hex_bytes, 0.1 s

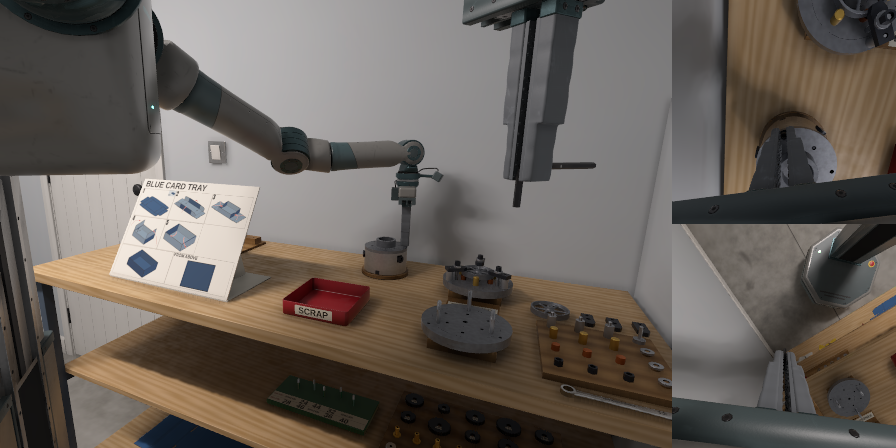R 156 19 317, 0 100 0, -42 0 91, 4. L 207 293 1108, 0 100 -1, -16 -1 -99, 9. Base. Camera 390, 0 21 98, 100 -1 0

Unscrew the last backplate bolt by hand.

800800800800800800FFF80080180080B7FB7F7D0A800800800
